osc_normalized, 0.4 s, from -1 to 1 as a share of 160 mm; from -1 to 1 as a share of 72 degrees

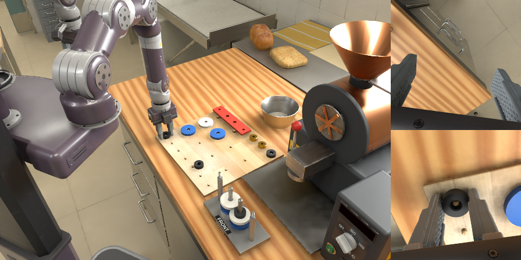R 396 -148 24, -1 0 -100, 82 -58 -1, 32. L 335 101 316, 0 0 -100, 0 100 0, 94. Base. Camera -425 -744 847, 68 38 -63, 44 -89 -7

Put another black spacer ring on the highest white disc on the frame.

[-0.002, -0.001, 0.082, 0.000, 0.000, 0.000, 0.99, 0.000, 0.000, 0.000, 0.000, 0.000, 0.000, -1.00, 0.000, 0.000, 0.000]
